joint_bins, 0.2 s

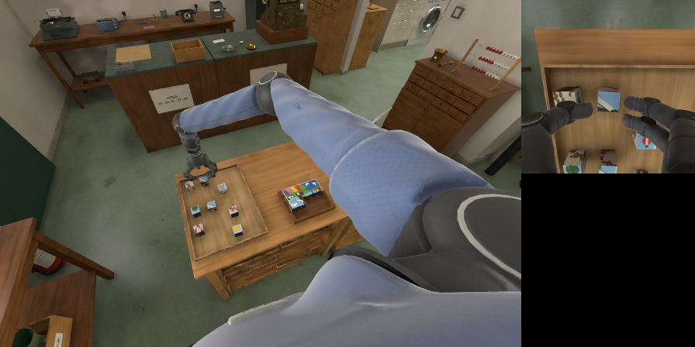R joints 79 15 -114 61 -61 2 -122, 899 -102 66, 1 0 -100, -16 -99 0, 44, tips 0 -34 159, 15 33 160, -15 33 160. Torso joints 908. Base. Head -28 50. Camera 128 -41 959, 56 -30 -77, -47 -88 0

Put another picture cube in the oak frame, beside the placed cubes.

126 127 127 124 130 129 126 74 128 128 128 128 128 128 128 128 128 128 128 128 128 128 128
